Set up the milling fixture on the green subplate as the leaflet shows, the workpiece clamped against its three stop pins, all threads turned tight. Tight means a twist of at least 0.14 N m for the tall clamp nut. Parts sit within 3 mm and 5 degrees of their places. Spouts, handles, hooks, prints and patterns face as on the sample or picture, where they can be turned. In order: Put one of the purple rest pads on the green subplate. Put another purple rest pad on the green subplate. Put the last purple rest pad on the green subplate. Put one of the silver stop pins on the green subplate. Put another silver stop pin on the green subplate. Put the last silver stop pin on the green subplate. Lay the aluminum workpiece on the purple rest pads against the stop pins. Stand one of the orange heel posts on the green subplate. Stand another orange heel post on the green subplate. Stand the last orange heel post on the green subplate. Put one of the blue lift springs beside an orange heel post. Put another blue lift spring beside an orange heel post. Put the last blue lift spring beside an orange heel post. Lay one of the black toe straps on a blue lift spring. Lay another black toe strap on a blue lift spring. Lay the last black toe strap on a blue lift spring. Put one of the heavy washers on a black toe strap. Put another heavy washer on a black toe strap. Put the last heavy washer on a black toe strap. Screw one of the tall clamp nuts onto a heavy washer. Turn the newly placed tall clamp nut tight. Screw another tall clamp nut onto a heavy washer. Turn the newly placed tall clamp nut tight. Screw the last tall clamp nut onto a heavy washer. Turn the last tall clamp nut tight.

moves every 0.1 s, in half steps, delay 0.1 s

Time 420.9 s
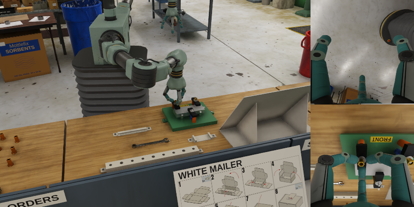C531 R523672547500600500597500475021t500481633i516509633m484509632e486604487 L527632740500600500499500400142t500582647i571459647m429459647e459559753

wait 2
Rt500506500i496498500m504498500
R498500499
Ri496498500m504498500
Rt500499500i496498500m504498500
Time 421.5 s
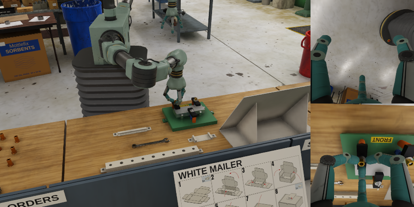C531 R522672547500600500597500476017t500484633i515508633m485508633e487604487 L527632739500600500499500400142t500582647i571459647m429459647e459559753

Ri496498500m504498500
R498498499500506500500i496497500m501500500
R497498500500532500500i498499500m499501500
R496498499500564500500t500503498i497499497m504498497
